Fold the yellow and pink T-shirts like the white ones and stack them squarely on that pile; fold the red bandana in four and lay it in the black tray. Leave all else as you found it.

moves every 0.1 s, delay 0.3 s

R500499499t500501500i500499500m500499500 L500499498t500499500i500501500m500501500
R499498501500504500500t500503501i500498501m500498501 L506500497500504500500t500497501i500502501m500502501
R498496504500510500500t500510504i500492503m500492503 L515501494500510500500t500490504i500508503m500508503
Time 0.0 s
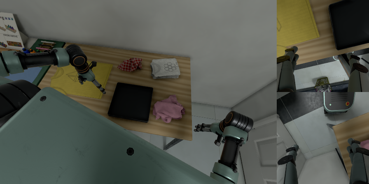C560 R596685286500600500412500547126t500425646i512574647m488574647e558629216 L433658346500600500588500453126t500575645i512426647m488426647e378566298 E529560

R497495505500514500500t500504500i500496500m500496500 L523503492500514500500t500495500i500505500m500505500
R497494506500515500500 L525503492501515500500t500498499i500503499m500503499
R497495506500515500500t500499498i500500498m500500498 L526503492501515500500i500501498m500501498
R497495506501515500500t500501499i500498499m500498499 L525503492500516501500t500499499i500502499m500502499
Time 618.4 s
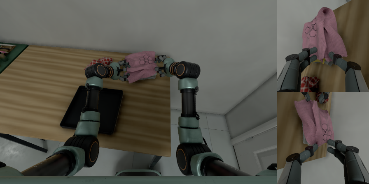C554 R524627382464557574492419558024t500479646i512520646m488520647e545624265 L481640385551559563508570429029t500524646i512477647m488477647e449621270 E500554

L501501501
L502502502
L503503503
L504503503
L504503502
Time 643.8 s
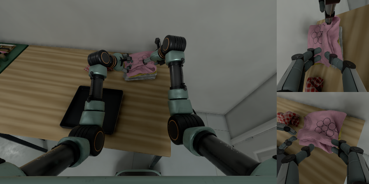C554 R514626388470582550592511537045t500469646i512530647m488530647e537609286 L484630389548564560510564424007t500513645i512488647m488488647e454616278 E500554

R500499501498504500500 L502500501498501500500
R500499501498503500500
R500498501498502500500 L501500500498500500500
R500498501498502500500 L502499501
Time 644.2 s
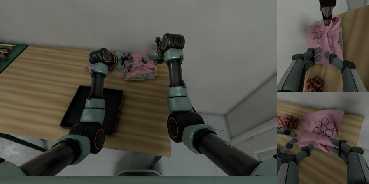C554 R514626389473583548595515528046t500468646i512531647m488531647e537607287 L485630390548566558509562422006t500513645i512489647m488489647e454614279 E500554

R500499500498501500500 L502499501499500501500
hold
R500498499 L500499499499500500500
R500498499
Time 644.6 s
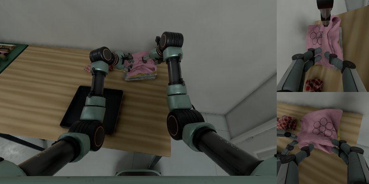C554 R514626390475585547596515524047t500468646i512531647m488531647e537606289 L486631391548567557509560421006t500513645i512489647m488489647e454613281 E500554

hold
Ri500501500m500501500
R500499500499500500500 L500500499
R500500500498500500500 L501501499499500500500
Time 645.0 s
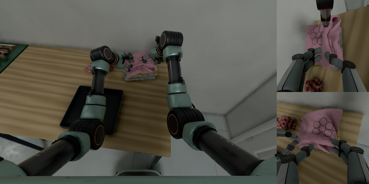C554 R514626390475585546596516524047t500468646i512531647m488531647e537605289 L486631391548568556509559420006t500513645i512489647m488489647e454613282 E500554

R500501501 L501502500
R500504500499500500500 L501503500499501500500
R499506500 L501505500
R499508500 L501507500
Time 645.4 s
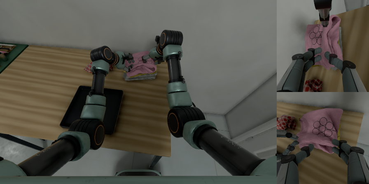C554 R514627391475586544596516524047t500468646i512532647m488532647e537604290 L486632391548569555509558419006t500513645i512489647m488489647e454613282 E500554

R500509500 L501507500
R500510500 L500509500
R500510499501500499500 L500509500
R500511499 L501509499
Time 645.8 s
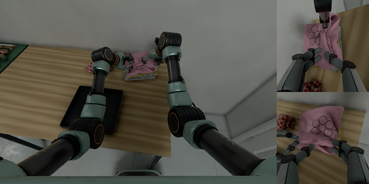C554 R514630391475586544596516523047t500468646i512532647m488532647e537604290 L487634392548569554508558419006t500513645i512489647m488489647e454612282 E500554

R499509500501501500500 L501508499501499500500
R500509500 L501508499
R500507500501500500500 L500507499
R500507500501500500500 L500505499
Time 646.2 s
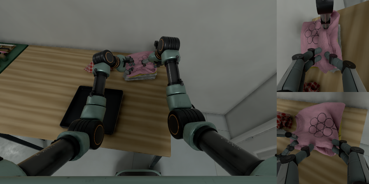C554 R514634392475586544596515523047t500468646i512532647m488532647e537605289 L487638392548569554508558419006t500513645i512489647m488489647e454613282 E500554

R499504500 L500503499501500501500
R500502500 L500502499
R500500502
R500499503
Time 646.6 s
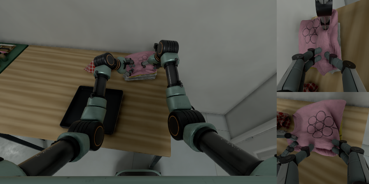C554 R514638392475586546596515523047t500468646i512532647m488532647e537606288 L487641392548568555509559420006t500512645i512489647m488489647e454613281 E500554

R500499503 Lt500500501
R500499503500500499500
R500498503
R500498504
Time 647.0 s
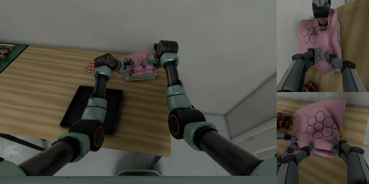C554 R514638393475586546596515523047t500468646i512532647m488532647e538606289 L487642392547568556508559420006t500512645i512489647m488489647e454614281 E500554

R500499503500501500500
R500499503
R500499503501500500500 Lt500501500
hold
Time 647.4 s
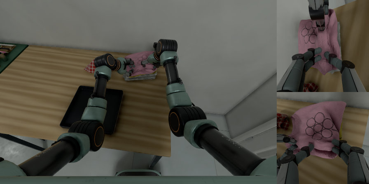C554 R514638395476586545596515523047t500468646i512532647m488532647e538604291 L487642392547568556508559420005t500512646i512489647m488489647e454614281 E500554

R500499500501500500500
R500498500 L500498499t500501500
R500497499501500500500 L500497498
R500496499 L499495498
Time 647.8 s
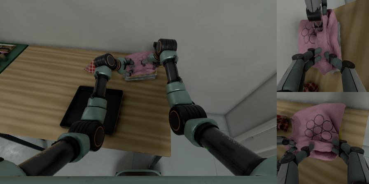C554 R514638397476586546596514522047t500468646i512532647m488532647e538603292 L487642392547568556508559420005t500512646i512489647m488489647e454614281 E500554

R500495498 L498494497
R500492499 L498492497
R500490499 L497490496
R500490499 L497488496
